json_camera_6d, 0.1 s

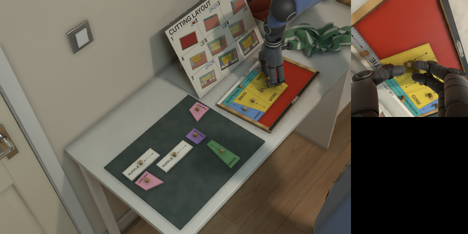R 366 -147 1775, 8 65 75, 29 71 -64, 17, tips 0 -21 159, 15 20 160, -15 16 159. Camera 1313, -9 -65 -76
{"arm": {"position": [0.366, -0.147, 1.775], "rotation": [0.954, -0.270, 0.129, 0.287, 0.709, -0.645], "gripper": 0.017, "thumb": [0.000, -0.021, 0.159], "index": [0.015, 0.020, 0.160], "middle": [-0.015, 0.016, 0.159]}}

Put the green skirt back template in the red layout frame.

{"arm": {"position": [0.357, -0.148, 1.758], "rotation": [0.941, -0.300, 0.157, 0.329, 0.695, -0.640], "gripper": 0.018, "thumb": [0.000, -0.021, 0.158], "index": [0.015, 0.020, 0.160], "middle": [-0.015, 0.019, 0.160]}}
